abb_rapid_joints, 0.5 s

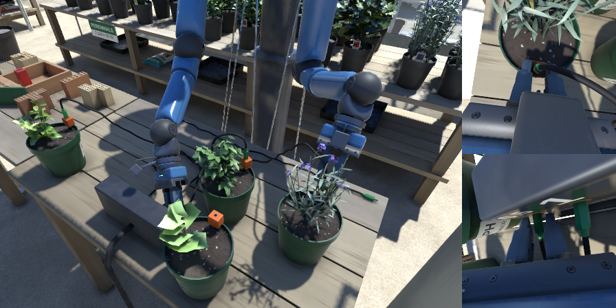R joints -25 28 47 30 -34 -163, 644 111 58, 50 53 -69, -1 -79 -62, 20. L joints 43 -7 121 24 -85 -38, 432 415 185, 60 0 -80, 0 -100 0, 22. Torso joints 819. Base. Camera 946 491 669, -63 -42 -65, -56 83 0
T_ROB_R: MoveAbsJ [-24.6,27.6,47.5,29.6,-34.1,-163.1], vmax, fine, tool0;
T_ROB_R: g_MoveTo 20.3;
T_ROB_L: MoveAbsJ [42.6,-7.5,121.4,24.3,-85.2,-38.4], vmax, fine, tool0;
T_ROB_L: g_MoveTo 21.6;
Set_torso [819.0];
Set_base [0.0,0.0,0.0];

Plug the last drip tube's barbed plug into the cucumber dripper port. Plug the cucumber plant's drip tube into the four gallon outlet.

T_ROB_R: MoveAbsJ [-24.0,23.5,56.7,26.9,-39.0,-159.9], vmax, fine, tool0;
T_ROB_R: g_MoveTo 21.7;
T_ROB_L: MoveAbsJ [43.8,-8.0,124.0,24.9,-87.5,-38.6], vmax, fine, tool0;
Set_base [0.2,0.0,0.0];
